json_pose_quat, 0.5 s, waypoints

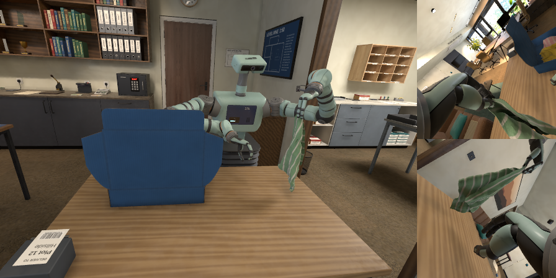R 469 -63 154, 53 11 -84, 65 59 48, 28, tips 13 19 104, 18 60 105, 3 60 105. L 556 113 389, 18 -19 -97, -66 70 -26, 0, tips 11 -34 105, 18 -42 105, 4 -38 106. Base. Camera 1302 -373 566, -93 14 -35, 13 99 5
{"right": {"position": [0.469, -0.063, 0.154], "rotation": [0.225, 0.421, 0.862, 0.171], "gripper": 0.028, "thumb": [0.013, 0.019, 0.104], "index": [0.018, 0.060, 0.105], "middle": [0.003, 0.060, 0.105]}, "left": {"position": [0.556, 0.113, 0.389], "rotation": [0.048, -0.366, 0.921, -0.123], "gripper": 0.000, "thumb": [0.011, -0.034, 0.105], "index": [0.018, -0.042, 0.105], "middle": [0.004, -0.038, 0.106]}, "base": [0.000, 0.000, 0.000]}

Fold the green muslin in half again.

{"right": {"position": [0.472, -0.053, 0.156], "rotation": [0.308, 0.304, 0.887, 0.162], "thumb": [0.012, 0.019, 0.104]}, "left": {"position": [0.555, 0.108, 0.389], "rotation": [0.054, -0.418, 0.899, -0.119], "thumb": [0.015, -0.058, 0.094], "index": [0.016, -0.027, 0.099], "middle": [0.004, -0.031, 0.102]}}
